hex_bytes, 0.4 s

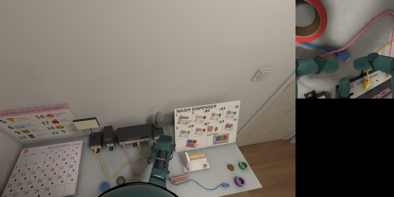R 29 879 328, -50 85 17, -81 -52 28, 29, tips 0 -19 135, 21 12 137, -21 12 136. Base. Camera 913, 0 74 68, 100 0 0

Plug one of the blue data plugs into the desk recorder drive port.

82E8377D47EF678A72C7C8007F4803800800800800800800800800800
